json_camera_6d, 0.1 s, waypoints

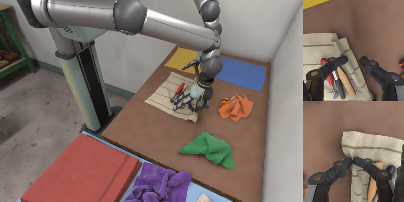R 194 35 803, -8 69 72, -98 -20 9, 0, tips 0 -11 145, 23 87 141, 0 6 147, -23 87 141. L 260 -129 916, 2 71 70, 75 45 -49, 19, tips 0 19 145, 23 -102 129, 0 -17 146, -23 -103 129. Base. Camera 1429, -2 -71 -70
{"right": {"position": [0.194, 0.035, 0.803], "rotation": [-0.205, 0.695, -0.689, -0.975, -0.203, 0.086], "gripper": 0.000, "thumb": [0.000, -0.011, 0.145], "index": [0.023, 0.087, 0.141], "middle": [0.000, 0.006, 0.147], "ring": [-0.023, 0.087, 0.141]}, "left": {"position": [0.260, -0.129, 0.916], "rotation": [0.666, -0.534, 0.521, 0.745, 0.454, -0.488], "gripper": 0.019, "thumb": [0.000, 0.019, 0.145], "index": [0.023, -0.102, 0.129], "middle": [0.000, -0.017, 0.146], "ring": [-0.023, -0.103, 0.129]}, "base": [0.000, 0.000, 0.000]}

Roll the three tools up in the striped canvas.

{"right": {"position": [0.202, 0.036, 0.794], "rotation": [-0.254, 0.689, -0.679, -0.961, -0.262, 0.093], "gripper": 0.000, "thumb": [0.000, 0.006, 0.137], "index": [0.023, 0.087, 0.141], "middle": [0.000, -0.019, 0.133], "ring": [-0.023, 0.087, 0.141]}, "left": {"position": [0.260, -0.129, 0.916], "rotation": [0.660, -0.539, 0.524, 0.751, 0.447, -0.486], "gripper": 0.019, "thumb": [0.000, 0.020, 0.145], "index": [0.023, -0.102, 0.129], "middle": [0.000, -0.018, 0.146], "ring": [-0.023, -0.102, 0.129]}, "base": [0.000, 0.000, 0.000]}
